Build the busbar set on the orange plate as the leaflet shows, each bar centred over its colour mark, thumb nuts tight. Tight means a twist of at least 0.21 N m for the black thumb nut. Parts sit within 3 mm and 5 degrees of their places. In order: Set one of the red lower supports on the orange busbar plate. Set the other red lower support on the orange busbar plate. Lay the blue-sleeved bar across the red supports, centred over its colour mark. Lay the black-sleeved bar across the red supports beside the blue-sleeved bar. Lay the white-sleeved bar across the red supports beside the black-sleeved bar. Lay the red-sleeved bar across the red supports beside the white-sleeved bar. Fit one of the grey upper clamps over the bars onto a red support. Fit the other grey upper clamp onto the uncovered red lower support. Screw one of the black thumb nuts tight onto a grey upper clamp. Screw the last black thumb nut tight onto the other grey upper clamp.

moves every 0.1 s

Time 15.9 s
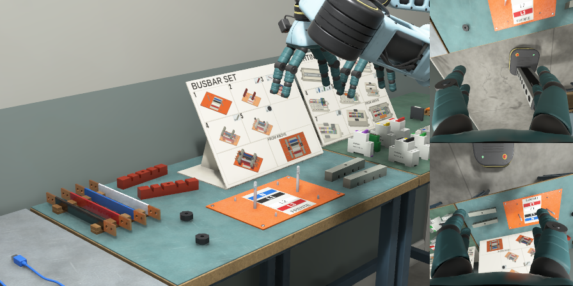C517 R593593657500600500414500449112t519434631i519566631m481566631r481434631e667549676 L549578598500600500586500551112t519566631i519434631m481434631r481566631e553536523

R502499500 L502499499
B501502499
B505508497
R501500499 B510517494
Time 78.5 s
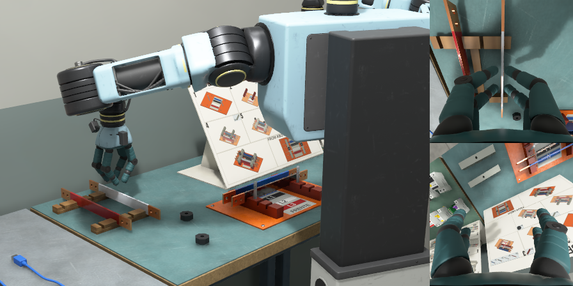C517 R568593719500600500406500467112t519434631i519566631m481566631r481434631e634553685 L441647653500600500572500569009t519512631i519487631m481488631r481513631e440575578

hold
hold
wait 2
L502499500
hold
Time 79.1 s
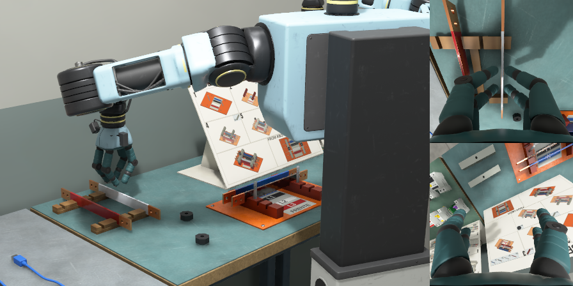C517 R568593719500600500406500467112t519434631i519566631m481566631r481434631e634553685 L442647653500600500573500569009t519512631i519487631m481488631r481513631e440575578

hold
L502499499
hold
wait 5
L501509500t500502500i500498500m500498500r500502500
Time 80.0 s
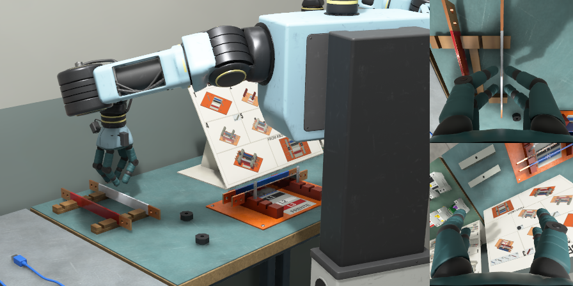C517 R568593719500600500406500467112t519434631i519566631m481566631r481434631e634553685 L442647653500600500573500569009t519512631i519487631m481487631r481513631e440575578

L500519501
L501526501
L500526500
L501518500
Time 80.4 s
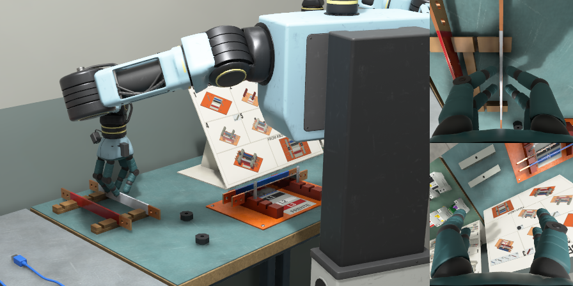C517 R568593719500600500406500467112t519434631i519566631m481566631r481434631e634553685 L442655654500600500573500569013t519514631i519486631m481486631r481515631e441578580

hold
hold
hold
hold
Lt500496500i500505500m500505500r500495500
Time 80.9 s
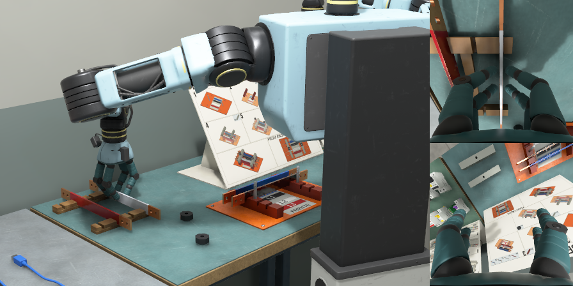C517 R568593719500600500406500467112t519434631i519566631m481566631r481434631e635553685 L442657654500600500573500569013t519514631i519486631m481486631r481515631e441579581

hold
Lt500496500i500505500
Lt500496500i500505500m500505500r500495500
Lt500496500i500505500m500505500r500495500
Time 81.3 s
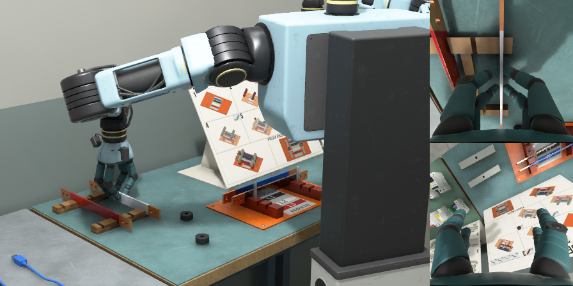C517 R568593719500600500406500467112t519434631i519566631m481566631r481434631e634553685 L442657654500600500573500569003t519509631i519491632m481491631r481510631e441579580

Lt500499500i500501499m500501500r500499500
Lt500489494i500519489m500518490r500482490
L501500499t500477486i500535474m500535475r500465475
Lt500470478i500543461m500543461r500457461
hold
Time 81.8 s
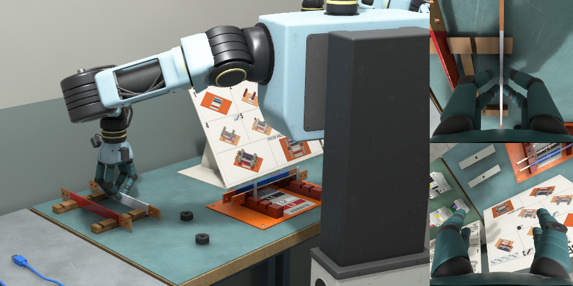C517 R567593719500600500406500467112t519434631i519566631m481566631r481434631e634553685 L442657654500600500573500569000t519507630i519493630m481493630r481507630e441579581

L501493499t500472480r500459463
L501483499
L502468500
L503454499
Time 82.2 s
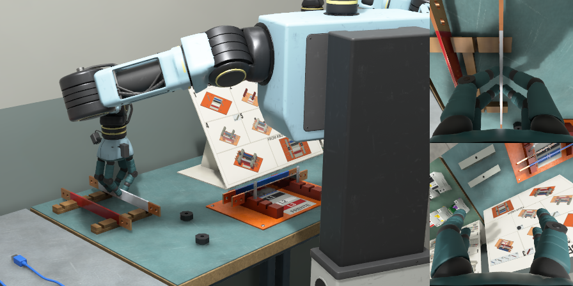C517 R567593719500600500406500467112t519434631i519566631m481566631r481434631e635553685 L442653654500600500573500569000t519507629i519493630m481493630r481507630e441578580

L511449499500503500500
L522454497500508500500
L539466497500514500500
L554480495499520500500
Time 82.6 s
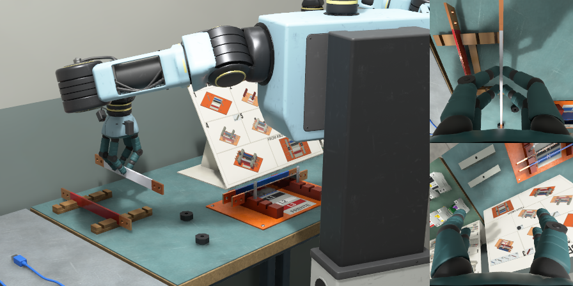C517 R567593719500600500406500467112t519434631i519566631m481566631r481434631e635553685 L447639654499600501577500564000t519507629i519493630m481493630r481507630e440573577

L566489495499525499500
L573494495499527499500
L575496494500528499500
L576497494500529499500
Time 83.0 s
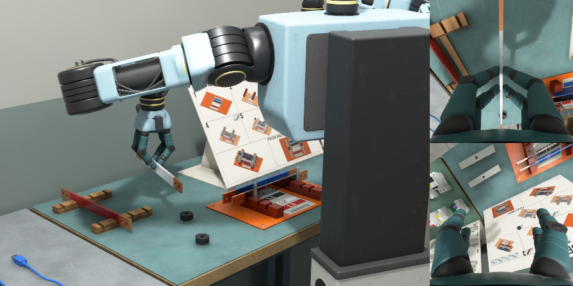C517 R568593719500600500406500467112t519434631i519566631m481566631r481434631e634553685 L468637652499600500591501541000t519507629i519493630m481493630r481507630e441576581

L576497494500529499500e508517531
L575496494499529499500
L575496494500528500500
L575496494500528500500
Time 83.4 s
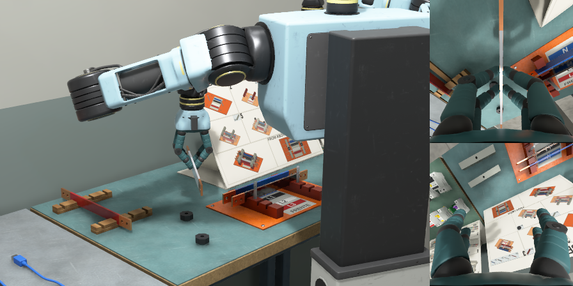C517 R568593719500600500406500467112t519434631i519566631m481566631r481434631e634553685 L492636651499600500600500510000t519507629i519493630m481493630r481507630e444582591

L575496494500529499500
L575496496500530499500
L574496499500531499500
L574496504500532500500
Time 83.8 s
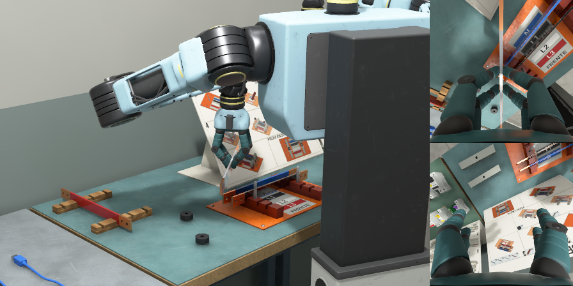C517 R568593719500600500406500467112t519434631i519566631m481566631r481434631e635553685 L515635650500600501597500478000t519507629i519493630m481493630r481507630e452589607

L573496509500533500500
L572496515500535499500e550496559
L565500517500533499500e548490552
L555507516500529499500
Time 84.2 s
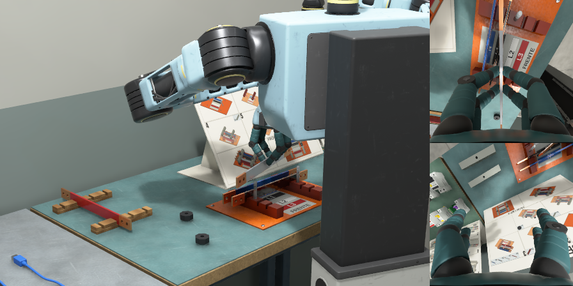C517 R568593719500600500406500467112t519434631i519566631m481566631r481434631e635553685 L538635654500600500583500444000t519507629i519493630m481493630r481507630e468590626

L540518512500522500500
L525531507500514499500
L512536504500508499500
L503533501
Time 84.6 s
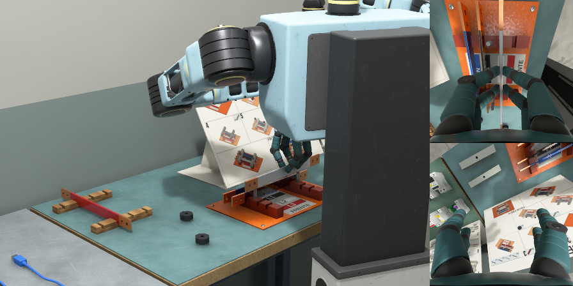C517 R568593719500600500406500467112t519434631i519566631m481566631r481434631e635553685 L549641657499600500570500429000t519507629i519493630m481493630r481507630e477591632

L500522500
L499512499
hold
hold
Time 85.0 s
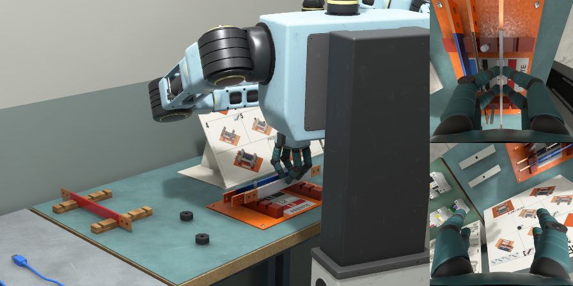C517 R568593719500600500406500467112t519434631i519566631m481566631r481434631e635553685 L549649657500600500569500427000t519507629i519493630m481493630r481507630e478593631

hold
Lt500473481m500541461r500459462
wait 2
L498499499
L498499498
hold
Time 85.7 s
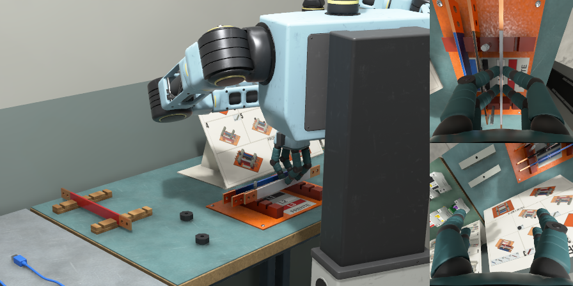C517 R568593719500600500406500467112t519434631i519566631m481566631r481434631e635553685 L549649657500600500569500427000t519507629i519493630m481493630r481507630e477593631

hold
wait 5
L499502500
L499505501
L499508501
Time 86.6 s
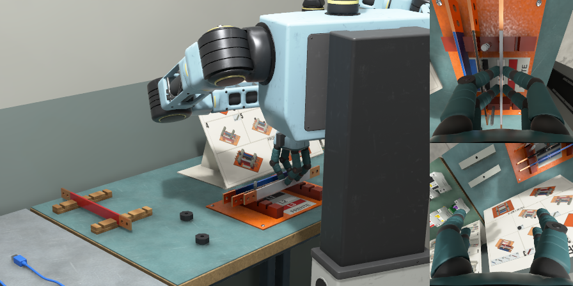C517 R568593719500600500406500467112t519434631i519566631m481566631r481434631e635553685 L549650657500600500569500427000t519507629i519493630m481493630r481507630e477593630

L500510500
L500510499
L500509498
L500506498
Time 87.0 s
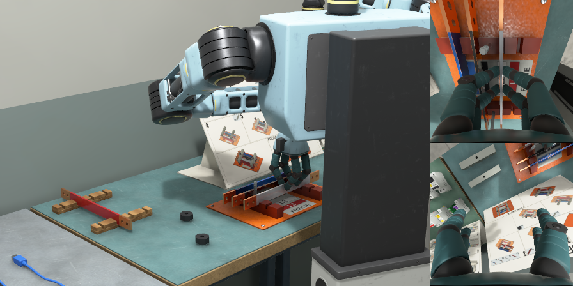C517 R568593719500600500406500467112t519434631i519566631m481566631r481434631e635553685 L549653658500600500569500427000t519507629i519493630m481493630r481507630e478594630

hold
hold
hold
L500500499t500479488i500534475m500535473r500466474
Lt500492496i500513493m500514493r500487493
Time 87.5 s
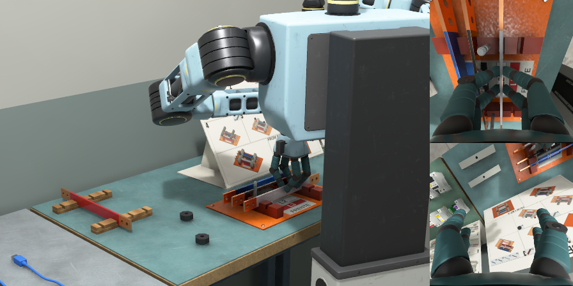C517 R568593719500600500406500467112t519434631i519566631m481566631r481434631e635553685 L549654658500600500569500427000t519507629i519493630m481493630r481507630e478594630

Lt500501500i500499500m500499500r500501500
Lt500502500i500497500m500497500r500502500
hold
hold
L499498499
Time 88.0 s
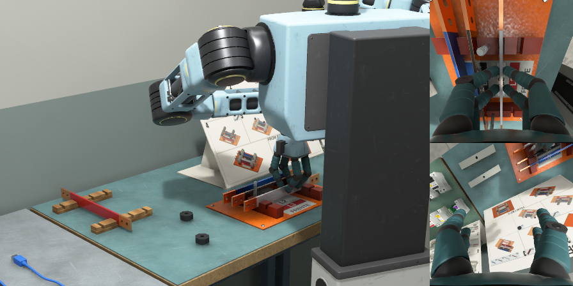C517 R568593719500600500406500467112t519434631i519566631m481566631r481434631e635553685 L549654658500600500569500427004t519510630i519489631m481490631r481510631e478594630

L499489499
L498478499500499500500
L492464498500497500500t500500499
L483457496500494500500m500499500r500501500
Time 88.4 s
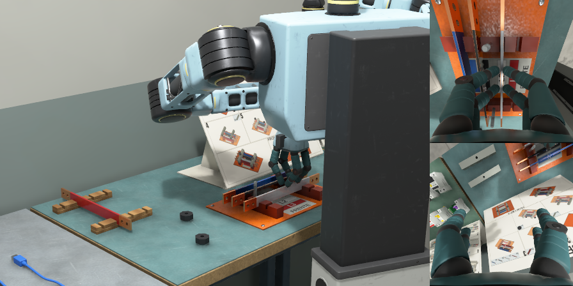C517 R568593719500600500406500467112t519434631i519566631m481566631r481434631e635553685 L548649658500600500569500428004t519509629i519489630m481490630r481510630e477593631

L467460494500488500500t500501500i500499500r500502500
L453470491500483500500t500502502i500498501m500498501e462490477
L440483489500478500500t500503502
L432494488499475501500
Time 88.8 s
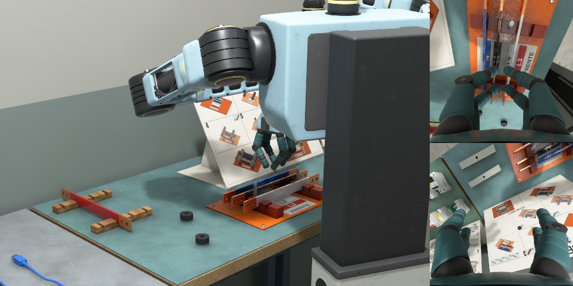C517 R568593719500600500406500467112t519434631i519566631m481566631r481434631e635553685 L539639656501600501578500437006t519511630i519488631m481489631r481511630e466589625

L428501487499474501500m500499500r500501500
L427504487499473501500r500501501
L427504487500473501500
L427504487500473501500
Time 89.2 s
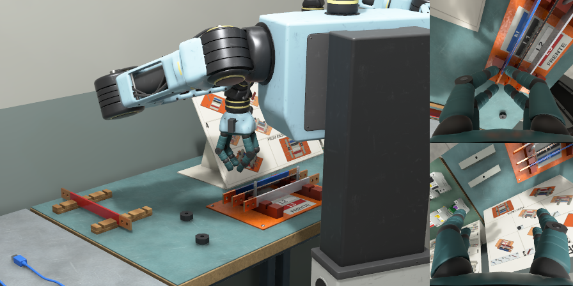C517 R568593719500600500406500467112t519434631i519566631m481566631r481434631e635553685 L513639652501600500594499465009t519512631i519488631m481488631r481513631e451585608

L427504487500473501500
L427503487500473501500
L427503487499473501500
L428503488500473501500
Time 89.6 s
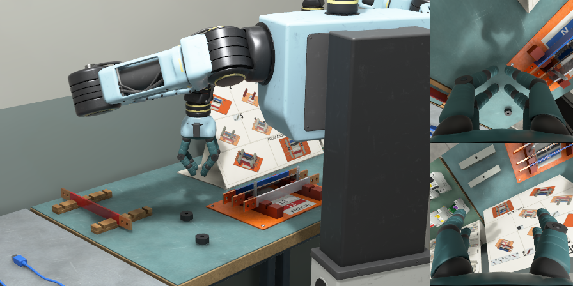C517 R568593719500600500406500467112t519434631i519566631m481566631r481434631e635553685 L490640649500600500600500494009t519512631i519488631m481487631r481513631e442578589

L428504488500473500500
L428504488500473500500
L428503488500473501500
L428503488500473501500
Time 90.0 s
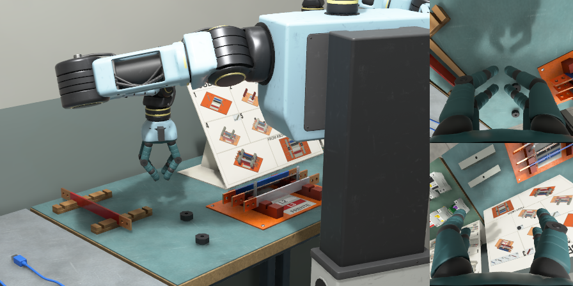C517 R568593719500600500406500467112t519434631i519566631m481566631r481434631e635553685 L467641645501600500597499524009t519512631i519488631m481487631r481513631e440571575

L428503487500473501500
L428503488500473501500
L430503488500474501500
L433503488500475501500
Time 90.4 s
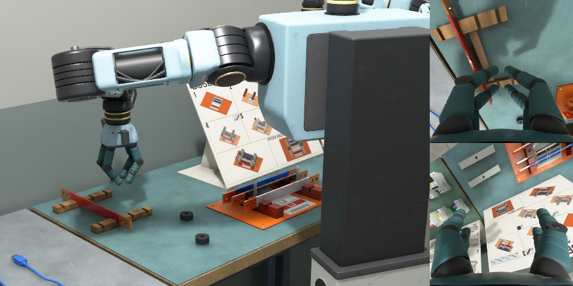C517 R568593719500600500406500467112t519434631i519566631m481566631r481434631e634553685 L443643642501600500586499552009t519512631i519488631m481487631r481513631e440566568

L444505490500479501500
L458506492500484501500
L475510495500490501500
L488512497
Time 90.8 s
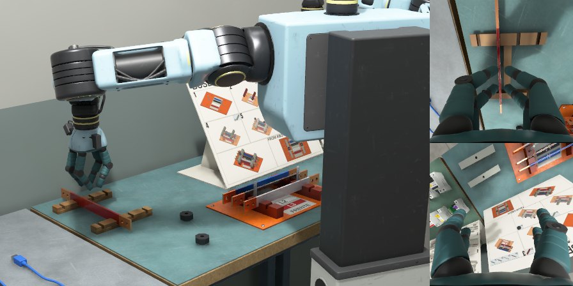C517 R567593719500600500406500467112t519434631i519566631m481566631r481434631e634553685 L428645639501600500574499568009t519512631i519488631m481487631r481513631e440565567

L496510499
hold
hold
hold
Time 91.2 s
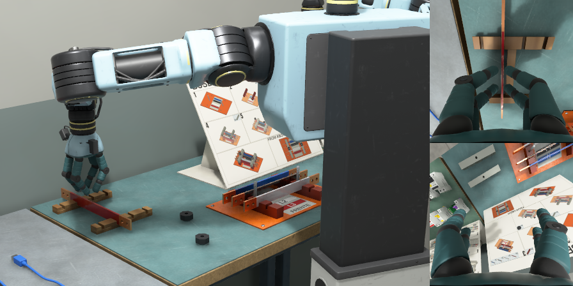C517 R567593719500600500406500467112t519434631i519566631m481566631r481434631e634553685 L426647639500600500572500569009t519512631i519488631m481487631r481513631e440566568

hold
L502499499
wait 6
L502499500
hold
hold
hold
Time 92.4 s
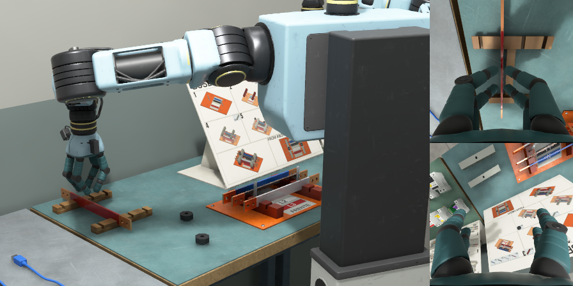C517 R567593719500600500406500467112t519434631i519566631m481566631r481434631e634553685 L427647639500600500572500569009t519512631i519488631m481487631r481513631e440566568

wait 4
L502509500t500502500i500498500m500498500r500502500
L502519500
L502526500t500502500i500498500
L502526500
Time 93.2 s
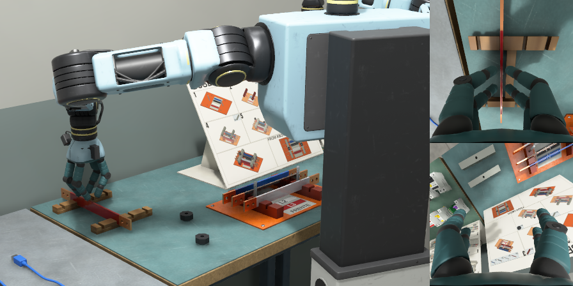C517 R568593719500600500406500467112t519434631i519566631m481566631r481434631e634553685 L427652639500600500572500569012t519514631i519486631m481486631r481514631e440568569

L501518500
hold
hold
hold
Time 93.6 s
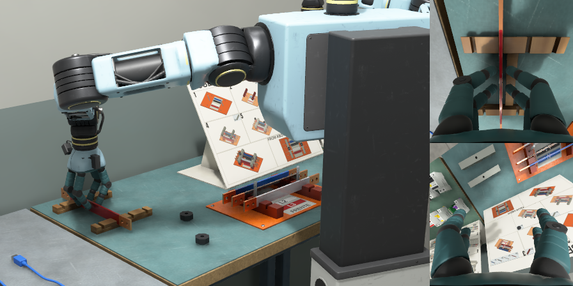C517 R567593719500600500406500467112t519434631i519566631m481566631r481434631e634553685 L427657639500600500572500569013t519515631i519486631m481486631r481515631e440570570

hold
Lt500495500i500506500m500505500r500494500
hold
Lt500495500m500505500r500494500
Lt500495500i500506500m500505500r500494500
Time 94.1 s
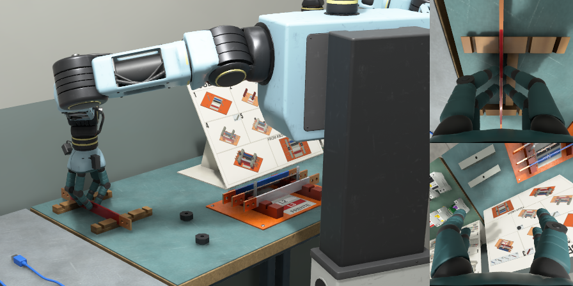C517 R567593719500600500406500467112t519434631i519566631m481566631r481434631e634553685 L427657639500600500572500569004t519510631i519490632m481490631r481510632e440570570

Lt500495500i500501499m500505500r500494499
Lt500495498i500510496m500509497r500490496
Lt500483490i500528482m500527483r500472482
Lt500473481i500542466m500541466r500459466
L501494499t500470478i500544460m500543460r500457459
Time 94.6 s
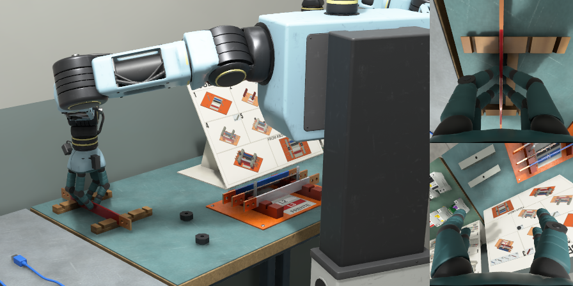C517 R567593719500600500406500467112t519434631i519566631m481566631r481434631e634553685 L427657639500600500572500569000t519507630i519492631m481492631r481507631e440570570

L502483499t500471479r500457460
L508475500500502500500t500472479
L518472501500505500500
L534476503500511500500
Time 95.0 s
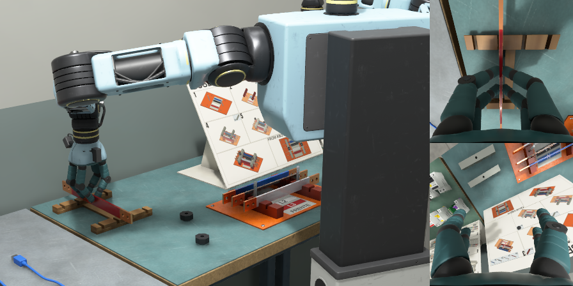C517 R567593719500600500406500467112t519434631i519566631m481566631r481434631e635553685 L428651639500600500574500568000t519506629i519492631m481493631r481506631e440568569

L551481505500518500500
L565486506500523500500
L572488507500526500500
L576490507500526500500
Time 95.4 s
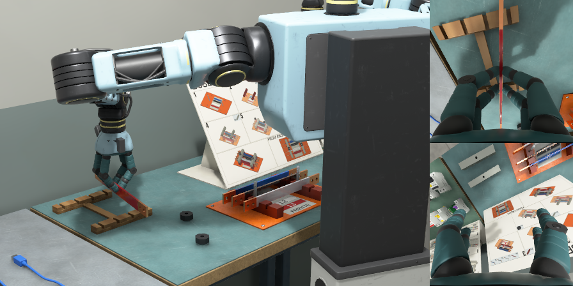C517 R567593719500600500406500467112t519434631i519566631m481566631r481434631e634553685 L446646641499600500586500550000t519506629i519492631m481493631r481506631e440567568

L577490507500527499500e499510521
L577490507500527499500e500514527
L577490507499527499500
L577490507499527499500
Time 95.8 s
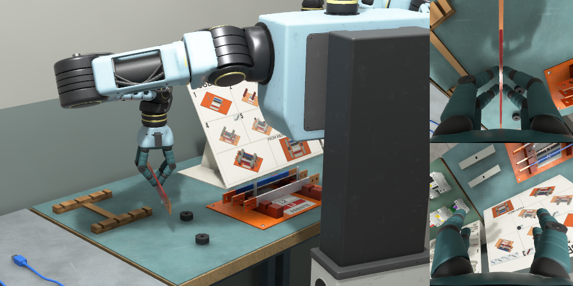C517 R568593719500600500406500467112t519434631i519566631m481566631r481434631e634553685 L470644644499600500597500523000t519506629i519492631m481493631r481506631e440571575

L577490507500527499500
L577489507500527499500
L577489507500527500500
L577489507500527500500t500473481m500542460
